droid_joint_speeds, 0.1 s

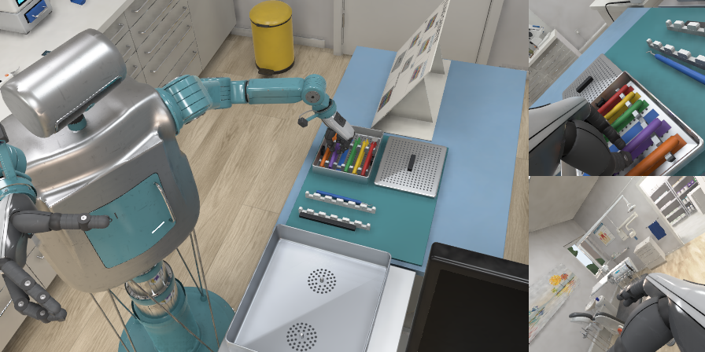R joints 124 38 -65 109 -132 96 -27, 509 -152 706, 83 55 -10, 54 -84 -11, 96, tips 15 -12 123, 21 106 124, 4 106 125. L joints -41 30 62 99 58 -67 -12, 133 646 42, -15 -8 -98, -84 -52 17, 0, tips 16 -37 124, 16 -57 125, 6 -44 67. Torso joints 385. Base. Camera 947 -158 1233, -55 36 -75, 63 77 -9

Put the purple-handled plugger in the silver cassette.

[0.00, 0.00, 0.00, 0.00, 0.00, 0.00, 0.00, 0.00, 0.000, 0.000, 0.000, 0.000, 0.000, 0.000, 0.000, 0.000, 0.000, 0.02, 0.00, -0.03, -0.04, -0.01, 0.03, -0.02, 1.00, -0.003, 0.026, 0.011, 0.001, -0.024, 0.011, 0.000, 0.000, 0.000, 0.000, 0.000, 0.000, 0.00]
